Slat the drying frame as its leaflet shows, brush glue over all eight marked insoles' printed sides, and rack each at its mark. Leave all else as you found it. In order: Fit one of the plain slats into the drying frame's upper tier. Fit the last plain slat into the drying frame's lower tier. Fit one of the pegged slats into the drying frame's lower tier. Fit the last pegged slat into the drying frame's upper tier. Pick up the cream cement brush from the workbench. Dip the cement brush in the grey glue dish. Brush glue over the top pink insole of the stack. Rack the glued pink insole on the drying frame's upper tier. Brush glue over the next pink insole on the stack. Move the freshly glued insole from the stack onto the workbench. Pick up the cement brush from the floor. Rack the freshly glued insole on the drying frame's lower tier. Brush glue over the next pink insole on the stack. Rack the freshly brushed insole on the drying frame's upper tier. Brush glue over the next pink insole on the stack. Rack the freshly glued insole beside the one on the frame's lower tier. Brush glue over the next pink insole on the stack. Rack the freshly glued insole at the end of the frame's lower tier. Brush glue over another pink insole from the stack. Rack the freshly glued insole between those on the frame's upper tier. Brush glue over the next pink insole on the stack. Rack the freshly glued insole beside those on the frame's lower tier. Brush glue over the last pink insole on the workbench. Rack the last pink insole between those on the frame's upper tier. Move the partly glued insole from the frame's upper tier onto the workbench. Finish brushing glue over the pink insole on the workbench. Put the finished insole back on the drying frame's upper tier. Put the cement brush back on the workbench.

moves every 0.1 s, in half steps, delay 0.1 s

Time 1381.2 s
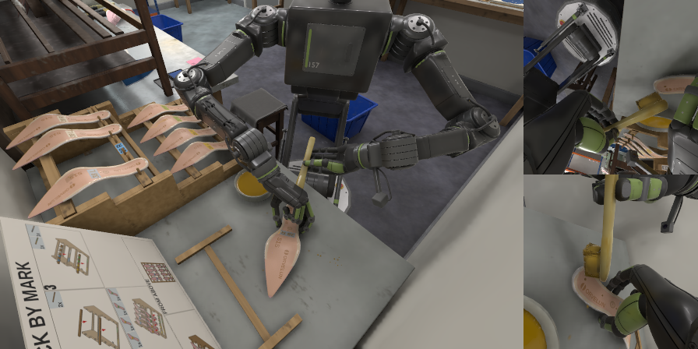C548 R514643335493588454597495475040t514522624i522576626m505578626r490540566l478539559e450596421 L528623368405516527473416452003t515459622i521443625m504440625r488439620l473436609e633605379

hold
hold
L501492520500498497500
L505484536501496496500
L511476542
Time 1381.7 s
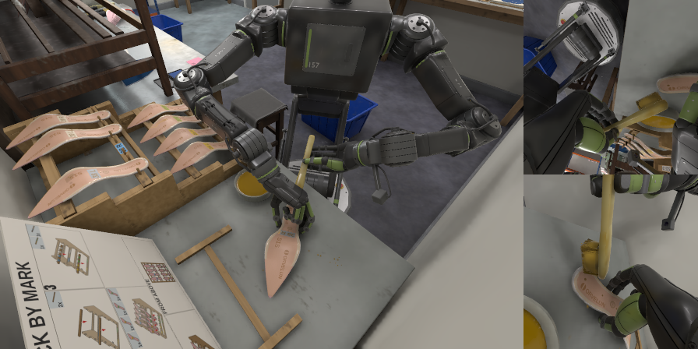C548 R514643335493589454597495475040t514522624i522576626m505578626r490540566l478539559e450596421 L528622372405517525472417452003t515459622i521443625m504440625r488439620l473436609e635604380

R500496500 L512474537
R497482500 L509482524
R491462498
R477434493
R464414490500502500500
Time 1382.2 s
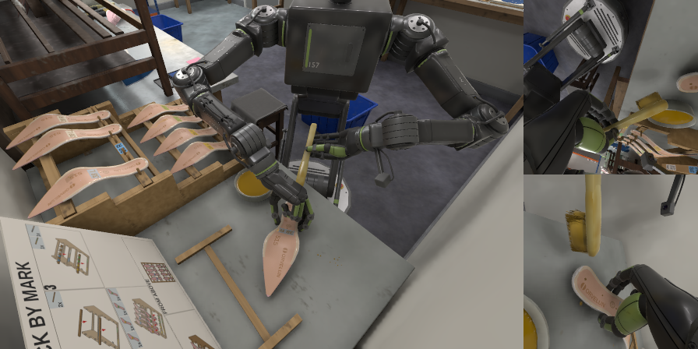C548 R511636334493588454597495475040t515522624i522576626m505578626r490540566l478539559e449592421 L530619376405517525472417451003t515459622i521443625m504440625r488439620l473436609e637603380

R448408499499510502500
R435414510497520500500e464454529
R426420521497526500500e460454537 L500496503498500499500
R424426526496530502500e460458542
R423430531497532503500 Le500494497
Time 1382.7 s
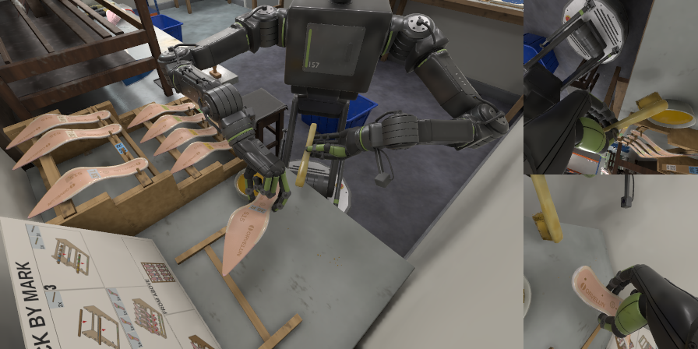C548 R493613336483587454590495457040t515522624i522576626m505578626r490540566l478539559e439581429 L530618377405518525472417452003t515459622i521443625m504440625r488439620l473436609e637603380

R424430529499532502500 L502498501
R423428528496532502500
R423432528496532502500
R421432529496532502500
R418436530499530502500
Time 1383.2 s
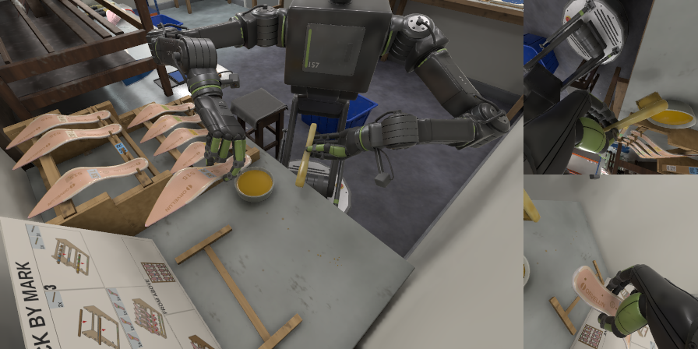C548 R470595344468585459573494432040t515522624i522576626m505578626r490540566l478539559e432572442 L530618376405518525472417452003t515459622i521443625m504440625r488439620l473436609e638602380

R413448533499522502500
R406462535499516502500
R402480536
R399492539
R399502539500498500500
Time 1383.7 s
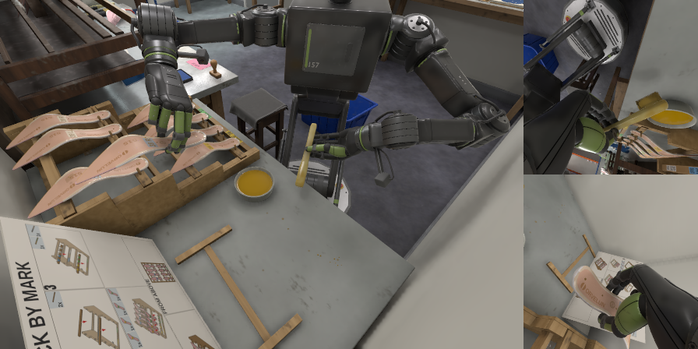C548 R444587353463585463564494423040t515522624i522576626m505578626r490540566l478539559e427571456 L530618377405518525472417452003t515459622i521443625m504440625r488439620l473436609e638602380

R399506539500496500500e489504552
R396506540500496500500e492500546
R399504539500496500500
R399506539502496501500
R401508541502496501500
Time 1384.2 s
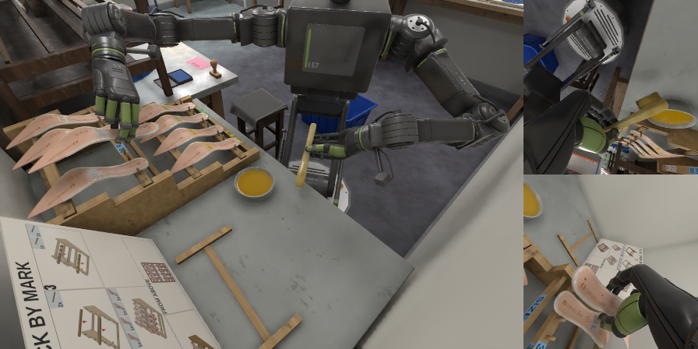C548 R415589364465585461567494426040t515522624i522576626m505578626r490540566l478539559e424573467 L530618377405518525472417452003t515459622i521443625m504440625r488439620l473436609e638602380

R408518539503496500500
R417530537
R445540526500498500500
R476542516
R493526508
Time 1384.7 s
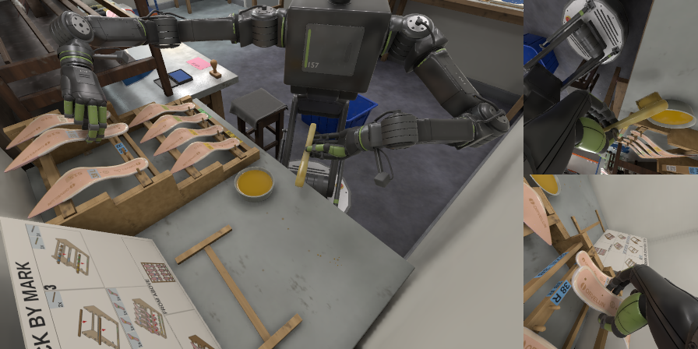C548 R397599371467586461569494428040t515522624i522576626m505578626r490540566l478539559e424575471 L530618377405518525472417452003t515459622i521443625m504440625r488439620l473436609e638602380

R502506504
hold
L502498501
hold
hold
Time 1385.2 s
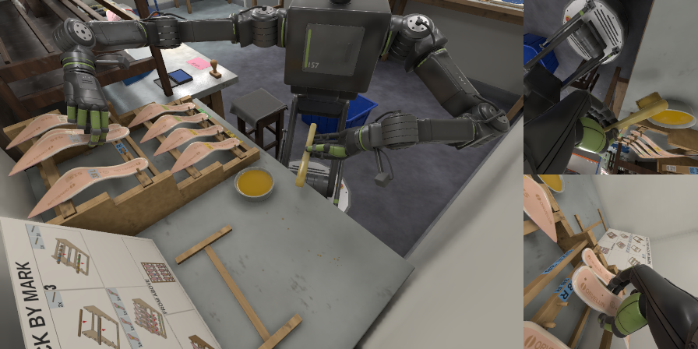C548 R397600372467586461569494428040t515522624i522576626m505578626r490540566l478539559e424576471 L530618377405518525472417452003t515459622i521443625m504440625r488439620l473436609e637602380

R503496500
R506496500 L504498501
R506496500
hold
hold
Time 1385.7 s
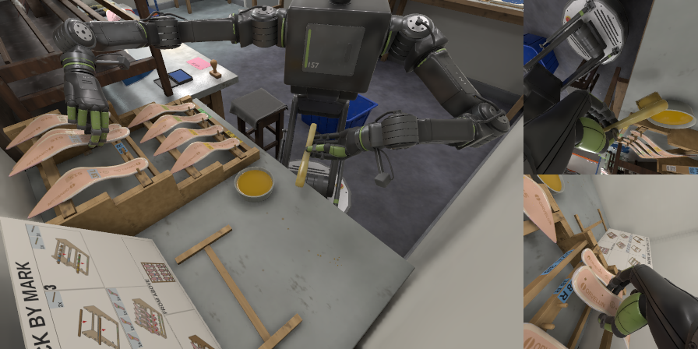C548 R397600371467586461569494428040t515522624i522576626m505578626r490540566l478539559e424576471 L530618376405518525472417452003t515459622i521443625m504440625r488439620l473436609e638602380

hold
hold
hold
hold
hold
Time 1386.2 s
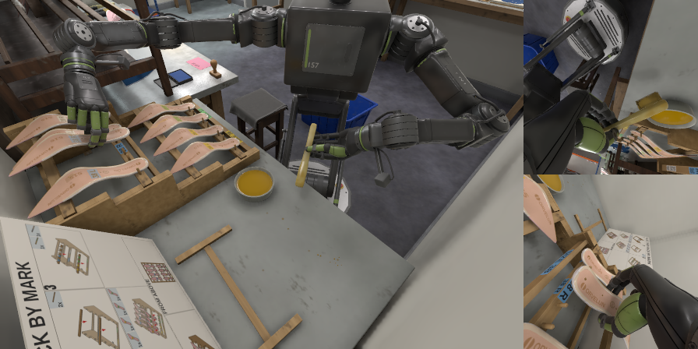C548 R397600371467586461569494428040t515522624i522576626m505578626r490540566l478539559e424576471 L530619376405518525472417452003t515459622i521443625m504440625r488439620l473436609e638602380

hold
hold
hold
R502514501500500503500
R500530503503500505500
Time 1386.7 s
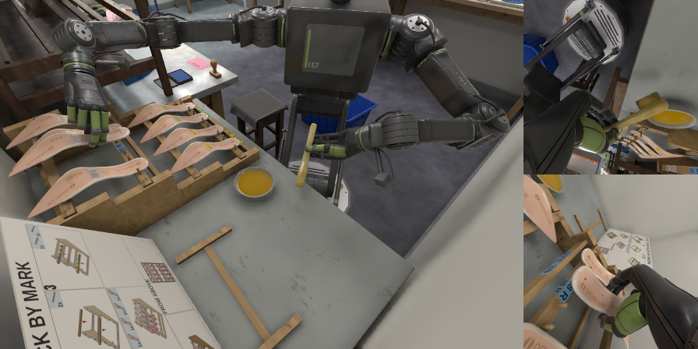C548 R397601371466586461569495428040t515522624i522576626m505578626r490540566l478539559e424576471 L530618376405518525472417452003t515459622i521443625m504440625r488439620l473436609e638602380

R500536503
R502532501
R502526501
R503516503
R504506501
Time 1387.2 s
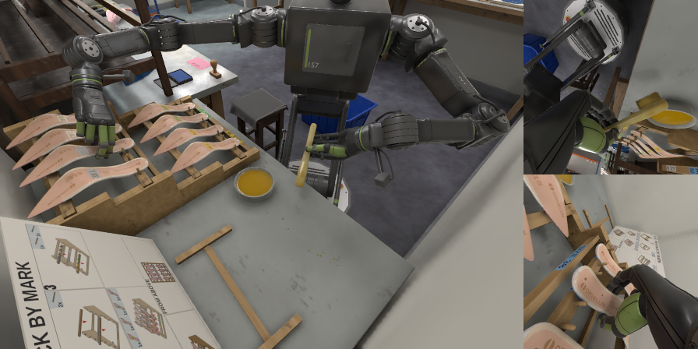C548 R397610372465586463569497428040t515522624i522576626m505578626r490540566l478539559e424578473 L530619376405518525472417452003t515459622i521443625m504440625r488439620l473436609e638602380

hold
R502498501
hold
hold
Rt496487500i500510500m500508500
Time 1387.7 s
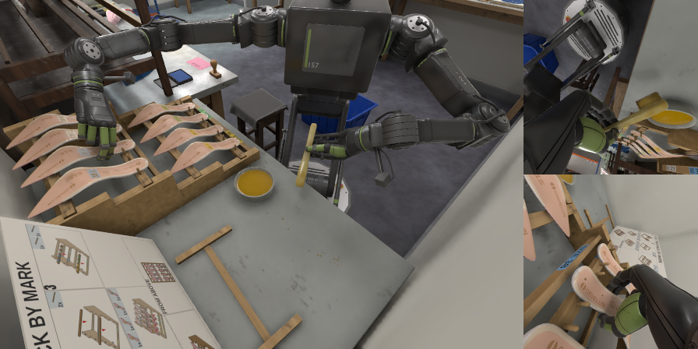C548 R397610372465586463569497428040t515522624i522576626m505578626r490540566l478539559e424578472 L530619376405518525472417452003t515459622i521443625m504440625r488439620l473436609e638602380

Rt495483499i500513500m500510500
Rt495481499i500514500m500511500
Rt498489499i500506499m500506499
Rt500499500i499498499m499499499
Rt501506501i499495500m499496500
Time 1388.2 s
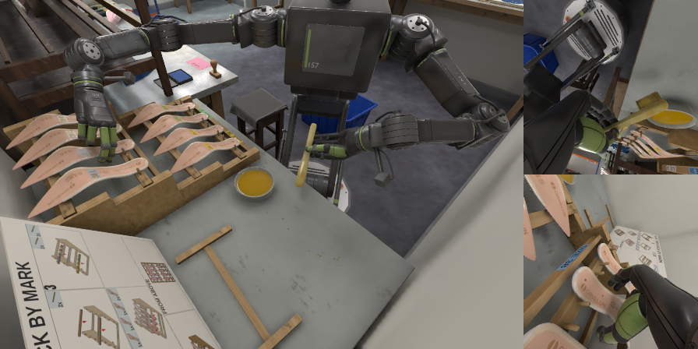C548 R397610372465586463569497428069t510504623i522588626m505588626r490540566l478539559e424578472 L530618376405518525472417452003t515459622i521443625m504440625r488439620l473436609e638602380

Ri499496500m499496500
Rt501505501
Rt500503500
hold
hold
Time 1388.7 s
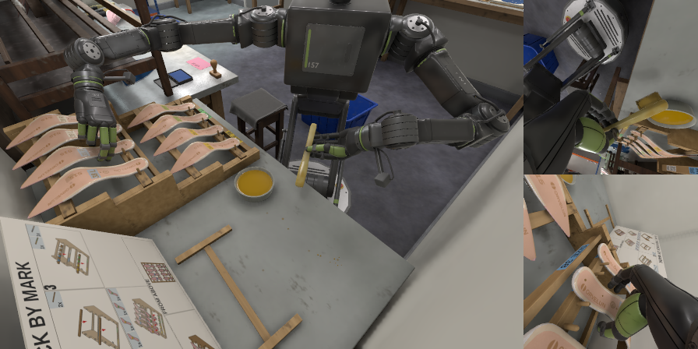C548 R397610372465586463569497428058t511511624i521584626m504584626r490540566l478539559e424578473 L530618376405518525472417452003t515459622i521443625m504440625r488439620l473436609e638602380

hold
hold
hold
hold
hold
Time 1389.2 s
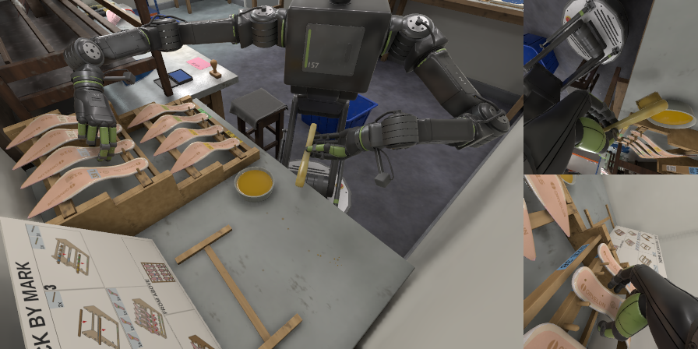C548 R397610372465586463569497428058t511512624i521584626m504584626r490540566l478539559e424578473 L530619376405518525472417452003t515459622i521443625m504440625r488439620l473436609e638602380

hold
hold
hold
hold
hold
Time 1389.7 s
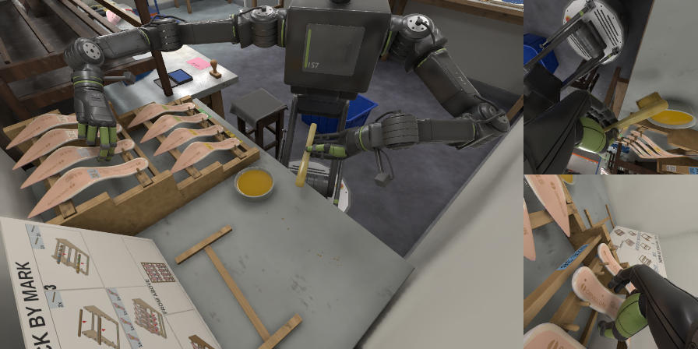C548 R397610372465586463569497428058t511512624i521584626m504584626r490540566l478539559e424578473 L530619376405518525472417452003t515459622i521443625m504440625r488439620l473436609e638602380

hold
hold
hold
hold
hold
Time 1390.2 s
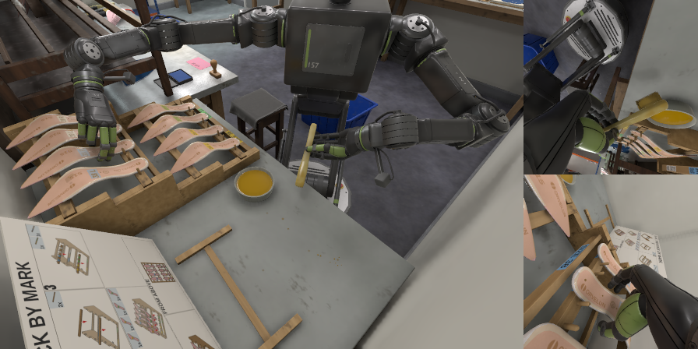C548 R397610372465586463569497428058t511512624i521584626m504584626r490540566l478539559e424578473 L530619376405518525472417452003t515459622i521443625m504440625r488439620l473436609e638602380

hold
hold
hold
hold
hold
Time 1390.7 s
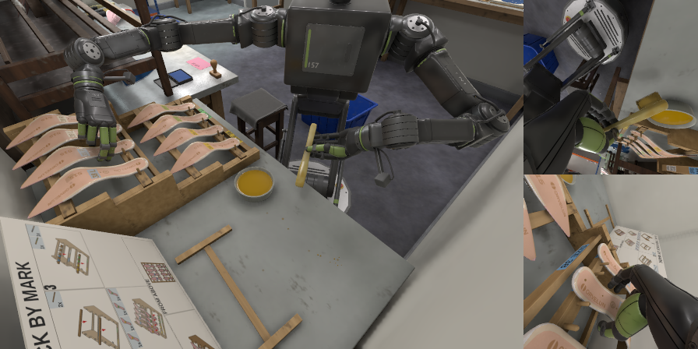C548 R397610372465586463569497428058t511512624i521584626m504584626r490540566l478539559e424578473 L530619376405518525472417452003t515459622i521443625m504440625r488439620l473436609e638602380

hold
hold
hold
hold
hold
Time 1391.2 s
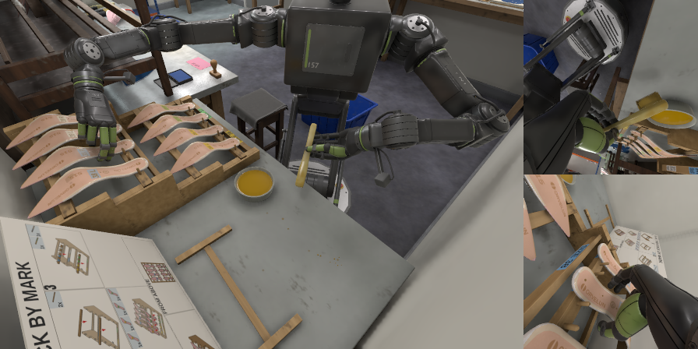C548 R397610372465586463569497428058t511512624i521584626m504584626r490540566l478539559e424578473 L530619376405518525472417452003t515459622i521443625m504440625r488439620l473436609e638602380

hold
hold
hold
hold
hold
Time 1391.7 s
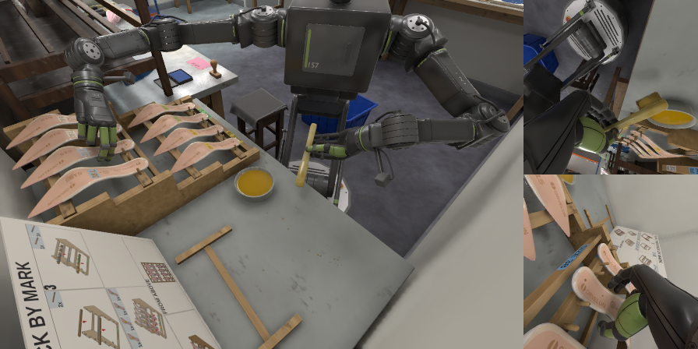C548 R397610372465586463569497428058t511512624i521584626m504584626r490540566l478539559e424578473 L530619376405518525472417452003t515459622i521443625m504440625r488439620l473436609e638602380

R503472503t504496501i503502500m502502500 L503470497500498500500
R502448504e498484496 L502442491500496494500
R491434519502500501500 L501430474498492485500
R480436538504500501500 L498432456498486475500
R463460561506500500500 L495434448498482469500
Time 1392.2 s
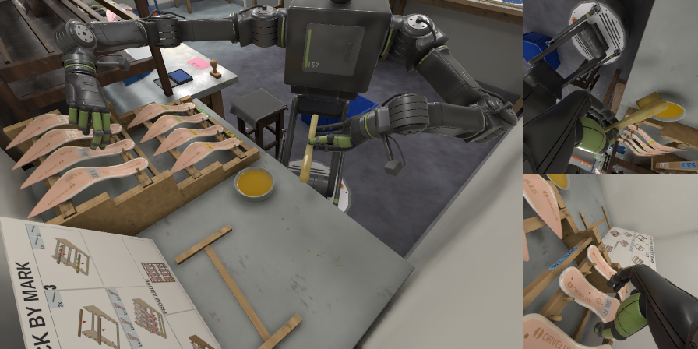C548 R394598376465586464569498428064t515508625i524586626m506586626r490540566l478539559e424574473 L530606370406529518466420450003t515459622i521443625m504440625r488439620l473436609e633592375

R449486577507500498500 L496438446496482468500
R443496586507500498500 L496440446495480469500
R446498586507500498500 L496440446497480470500
R446498583508500499500 L495442448495478472500
R447500582508500499500 L495444448491476474500
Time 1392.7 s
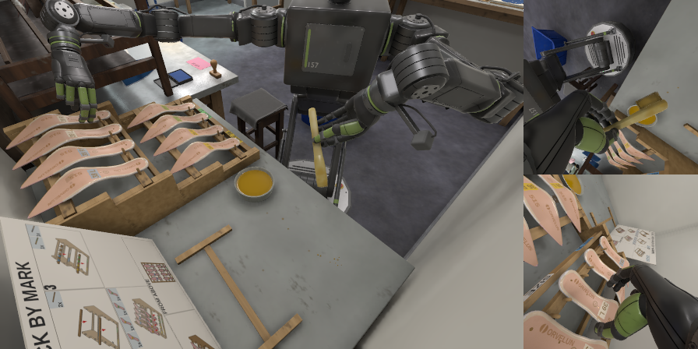C548 R379597398466589469569501428064t515508625i524586626m506586626r490540566l478539559e424573480 L529590354417555500454430445003t515459622i521443625m504440625r488439620l473436609e619572370

R458506564506500500500 L494450452487474478500
R469508545 L493454457485472481500
R485504524 L492456461483470483500
L490458462482470487500
L492462464481470489500
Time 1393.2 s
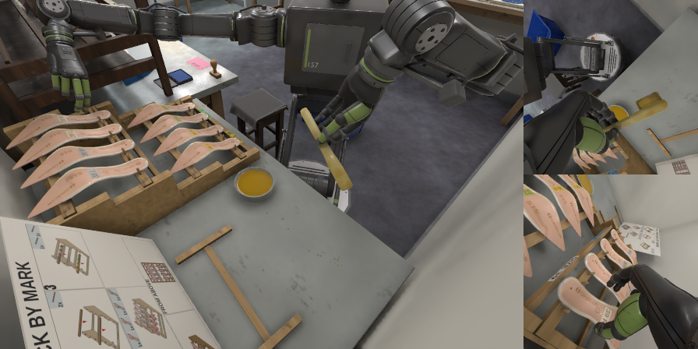C548 R371598408467590471569503428064t515508625i524586626m506586626r490540566l478539559e424573480 L527578341432567471457431442003t515459622i521443626m504440625r488439620l473436609e608557372

L492466467481470489500
L489468470478470489500
L490470472477472490500
L488470474477472493500
L490472472477472496500
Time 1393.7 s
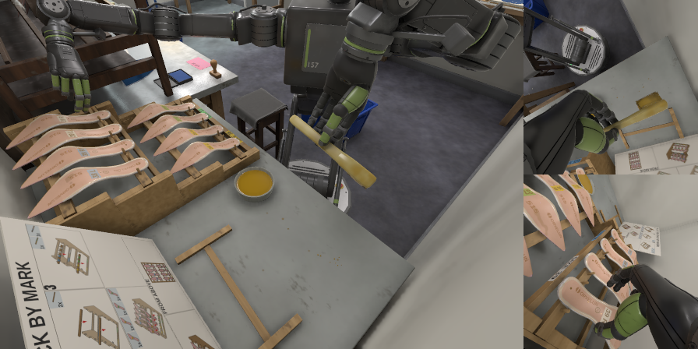C548 R371598408467590472569503428064t515508625i524586626m506586626r490540566l478539559e424573480 L524570331451564441465423446003t515459622i521443626m504440625r488439620l473436609e599547375

L490474472476472495500
L490474475477472493500
L488474474476472495500
L488476474476472495500
L490476472477472493500
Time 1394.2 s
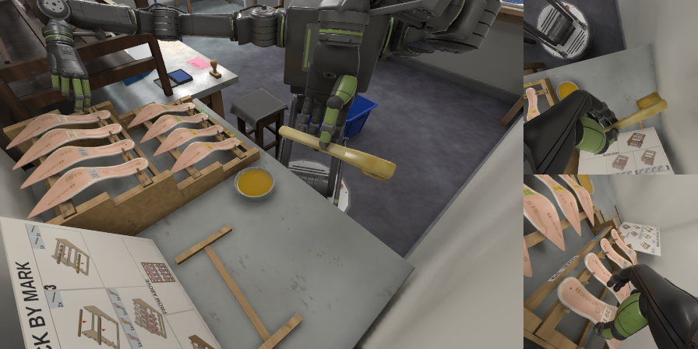C548 R371598408467590472569503428064t515508625i524586626m506586626r490540566l478539559e424573480 L521563322473550418474414456003t515459622i521443626m504440625r488439620l473436609e588542380

L490476472478472494500
L490476475478474494500
L492480479480478496500
L496486486486486498500
L501492493493492499500
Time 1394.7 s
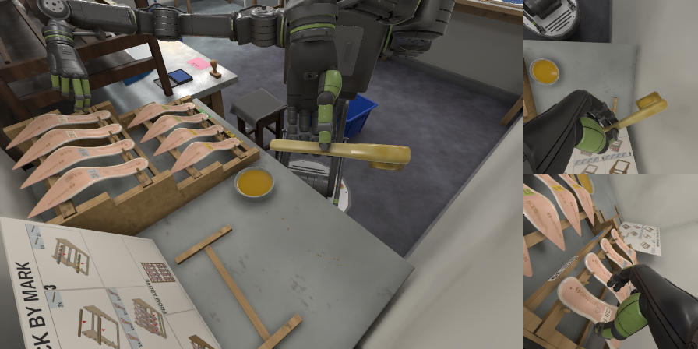C548 R371598408467590472569503428064t515508625i524586626m506586626r490540566l478539559e424573481 L519557315494535406478408467003t515459622i521443626m504440625r488439620l473436609e574540387

hold
hold
L503498503
hold
hold
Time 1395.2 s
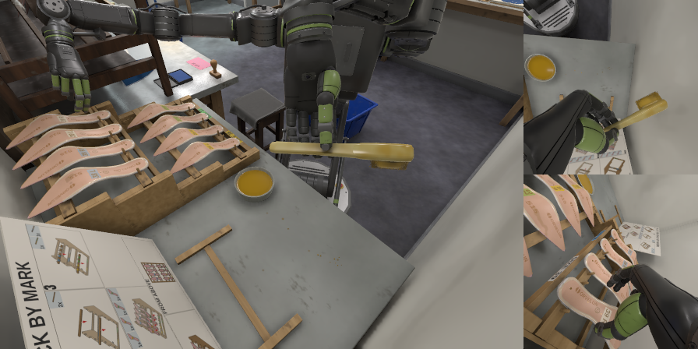C548 R371598408467590472569503428064t515508625i524586626m506586626r490540566l478539559e424573481 L519556314495534406478408468003t515459622i521443626m504440625r488439620l473436609e573540387

hold
hold
L505498504
hold
L506498502
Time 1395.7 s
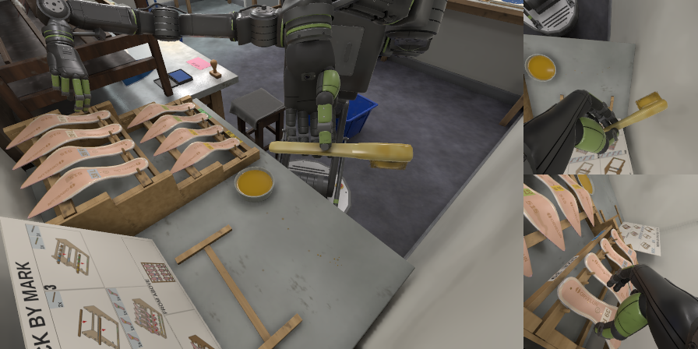C548 R371598408467590472569503428064t515508625i524586626m506586626r490540566l478539559e424573481 L519556314495534406478408468003t515459622i521443626m504440625r488439620l473436609e573540387

hold
hold
hold
hold
hold
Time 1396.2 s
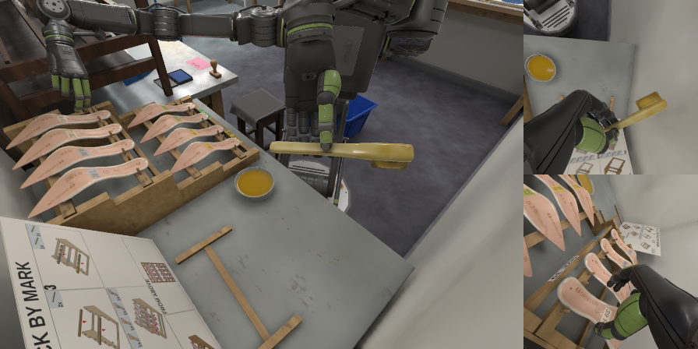C548 R371598408467590472569503428064t515508625i524586626m506586626r490540566l478539559e424573481 L519556314495534406478408468003t515459622i521443626m504440625r488439620l473436609e574540387

hold
hold
hold
hold
hold
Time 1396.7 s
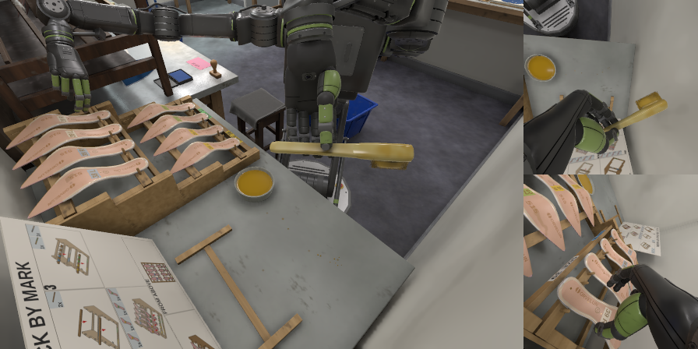C548 R371598408467590472569503428064t515508625i524586626m506586626r490540566l478539559e424573481 L519557314495534406478408468003t515459622i521443626m504440625r488439620l473436609e574540387

hold
hold
hold
hold
hold
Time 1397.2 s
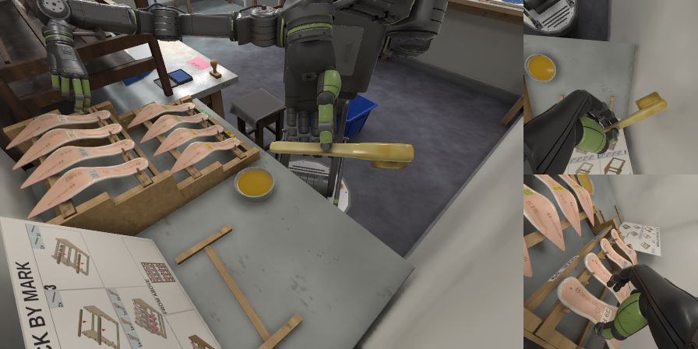C548 R371598408467590472569503428064t515508625i524586626m506586626r490540566l478539559e424573481 L519556314495534406478408468003t515459622i521443626m504440625r488439620l473436609e574540387

hold
hold
hold
hold
hold
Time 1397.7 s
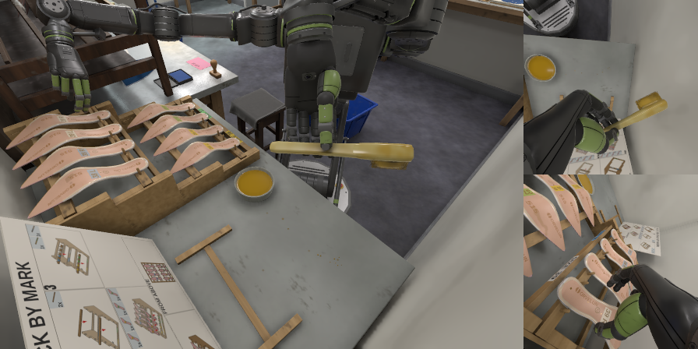C548 R371598408467590472569503428064t515508625i524586626m506586626r490540566l478539559e424573481 L519556314495534406478408468003t515459622i521443626m504440625r488439620l473436609e574540387

hold
hold
hold
hold
hold
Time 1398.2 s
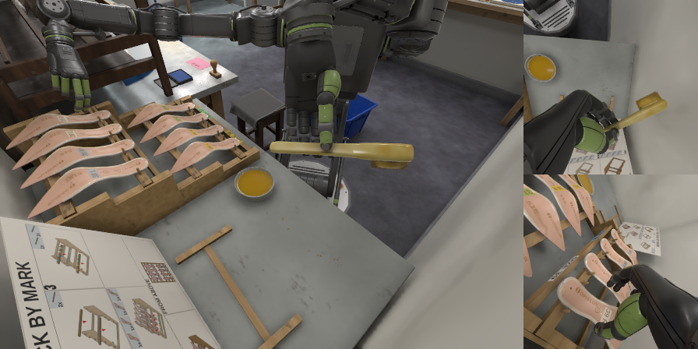C548 R371598408467590472569503428064t515508625i524586626m506586626r490540566l478539559e424573481 L519556314495534406478408468003t515459622i521443626m504440625r488439620l473436609e574540387

hold
hold
hold
hold
R497514497
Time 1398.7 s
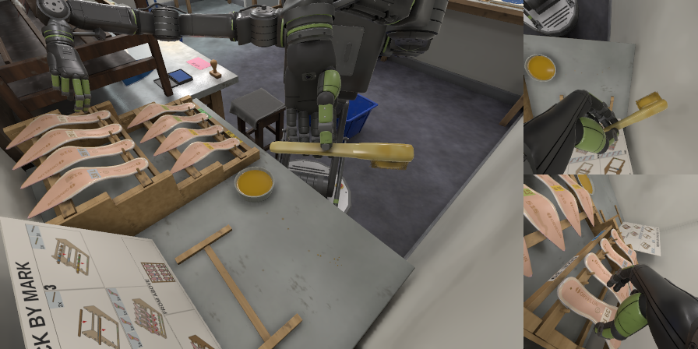C548 R371598408467590472569503428064t515508625i524586626m506586626r490540566l478539559e424573481 L519556314495534406478408468003t515459622i521443626m504440625r488439620l473436609e574540387

R492530493
R491540489502500501500
R491538489500498503500
R492530491
R495520496
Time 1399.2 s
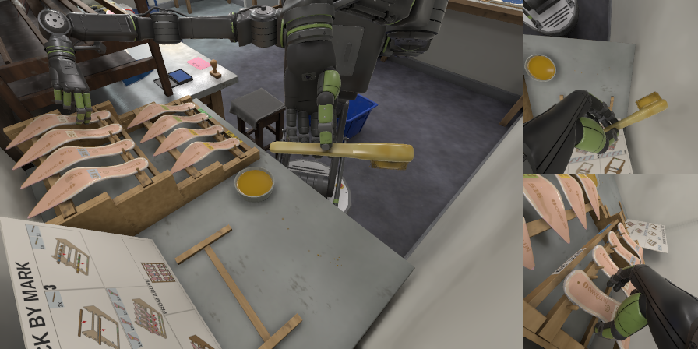C548 R368608405466590472570504429064t515508625i524586626m506586626r490540566l478539559e424575477 L519557314495534406478408468003t515459622i521443626m504440625r488439620l473436609e574540387

R500508497
hold
hold
R503496503
hold
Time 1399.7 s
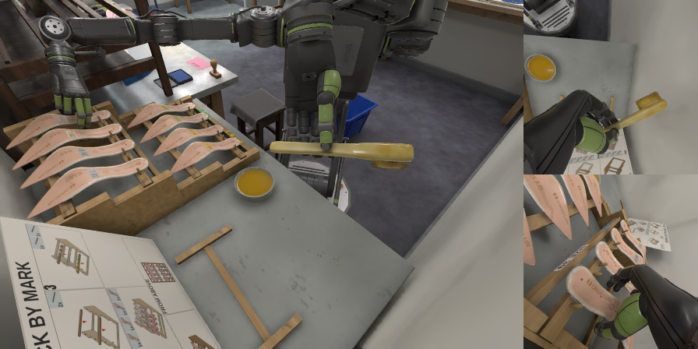C548 R368610405466590471570504429064t515508625i524586626m506586626r490540566l478539559e424575476 L519556314495534406478408468003t515459622i521443626m504440625r488439620l473436609e574540387

hold
hold
R505496504
hold
hold
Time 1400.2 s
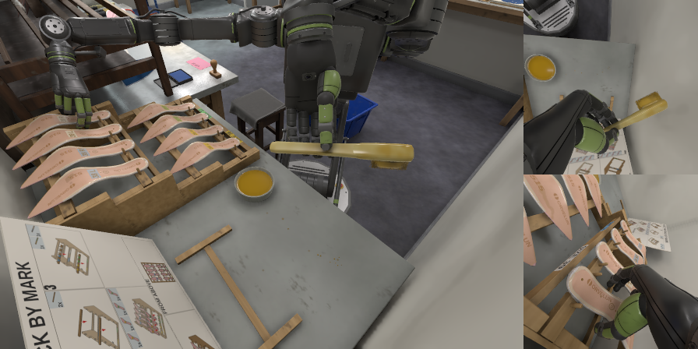C548 R368610405466590471570504429064t515508625i524586626m506586626r490540566l478539559e424575477 L519556314495534406478408468003t515459622i521443626m504440625r488439620l473436609e574540387

hold
hold
hold
Rt502513500i497488500m498490500
hold
